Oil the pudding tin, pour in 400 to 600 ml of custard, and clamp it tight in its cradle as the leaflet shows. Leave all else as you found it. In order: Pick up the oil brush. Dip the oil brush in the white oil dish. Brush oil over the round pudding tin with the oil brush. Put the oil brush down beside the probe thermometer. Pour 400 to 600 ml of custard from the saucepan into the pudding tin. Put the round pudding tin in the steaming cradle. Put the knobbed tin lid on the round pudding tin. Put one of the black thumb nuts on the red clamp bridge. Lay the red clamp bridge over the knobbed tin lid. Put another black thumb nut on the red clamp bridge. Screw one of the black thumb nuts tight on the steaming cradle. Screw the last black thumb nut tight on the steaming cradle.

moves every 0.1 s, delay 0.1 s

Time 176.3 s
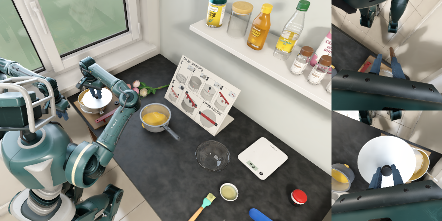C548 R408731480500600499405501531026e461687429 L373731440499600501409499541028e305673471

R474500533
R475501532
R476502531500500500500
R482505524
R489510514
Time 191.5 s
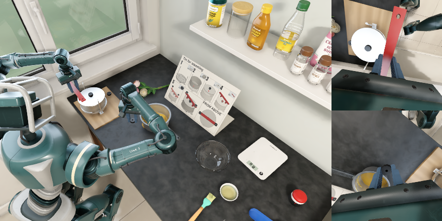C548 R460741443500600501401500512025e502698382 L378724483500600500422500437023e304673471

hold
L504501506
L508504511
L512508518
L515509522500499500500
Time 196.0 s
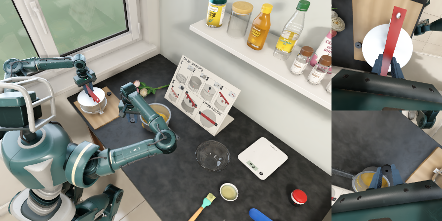C548 R460741443500600500401500512025e502698383 L390743500500600500423500437023e318684478

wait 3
L500500500
L500501500
L500502500
L500504500
L500506500
L500508500
L500500500
hold
hold
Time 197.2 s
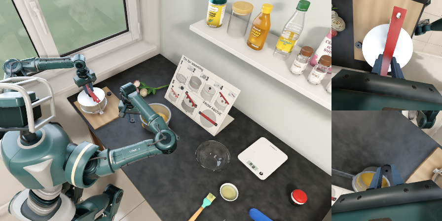C548 R460741443500600501401500512025e502698382 L390744500500600501423500437023e318684478

hold
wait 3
L501499500
L501498500
hold
hold
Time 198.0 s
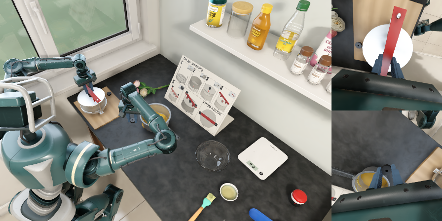C548 R460741443500600500401500512025e502698383 L391743500500600500423500437023e318684478

L500501499
L500503500
L500504500
L500504500
L500504500
L500504500
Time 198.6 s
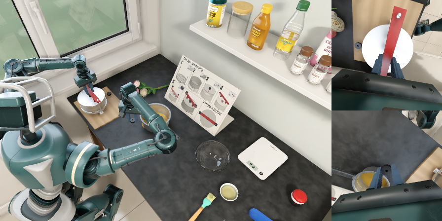C548 R460741443500600500401500512025e502698383 L391745500500600500423500437023e318684479

L500504500
L500506500
hold
L500500500
hold
hold
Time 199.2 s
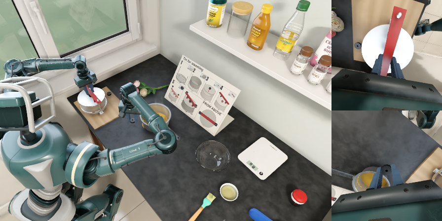C548 R460741443500600501401500512025e502698382 L391745500500600500423500437023e318685479

hold
hold
hold
L500501500500500500523
hold
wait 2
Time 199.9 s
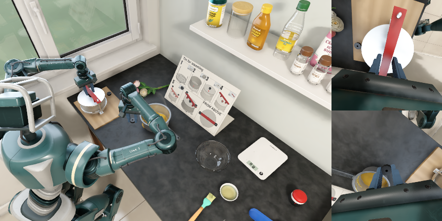C548 R460741443500600500401500512025e502698383 L391745500500600500423500437035e318685479

hold
hold
L500498500
L500493500
L501486501500501500500
L504477504500505500500
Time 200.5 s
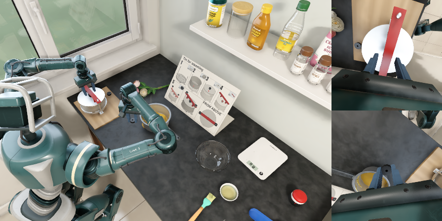C548 R460741443500600500401500512025e502698383 L391744500500600500423500437046e318684479

L509470510500512500500
L516469519500522500500
L523476527500531500500
L528489533500536501500
L529504534500538501500e551513496
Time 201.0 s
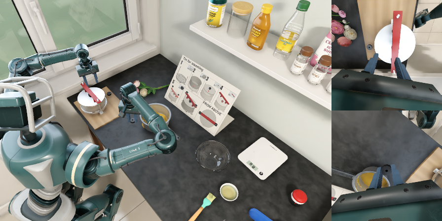C548 R460741443500600500401500512025e502698383 L397731507500600500408500462046e328683478

L525521529500539500500e543518496
L519535523501539500500
L514544518501537500500
L511544514501533500500
L507534509501525500500
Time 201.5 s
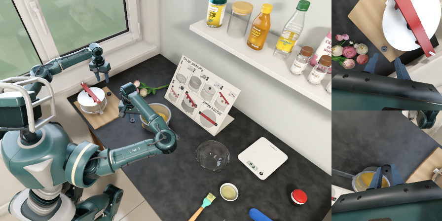C548 R460741443500600500401500512025e502698383 L409742521499600499404500529046e348693477

L505522505501516500500
L503510503501507499500
hold
L499500500500500500500
hold
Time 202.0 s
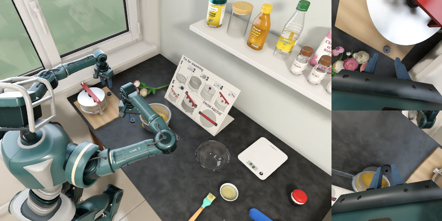C548 R460741443500600500401500512025e502698382 L411752524500600500415500552046e352700477

L500500500
hold
hold
L500508500
L500517499
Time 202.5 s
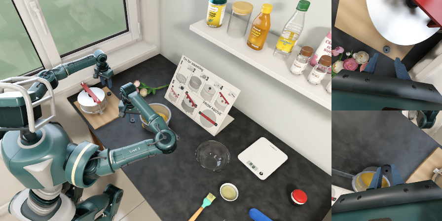C548 R460741443500600500401500512025e502698382 L411752524499600500415500552046e352700477

L500528499500501500500
L500533500
L500531500e498513501
L501525500e500509500
L501517500
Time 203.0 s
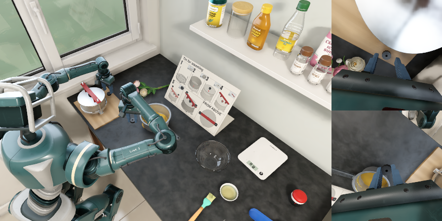C548 R460741443500600500401500512025e502698382 L411765523499600500415500553046e351706478

L500512500
L500507500
hold
hold
L500500500500500499460
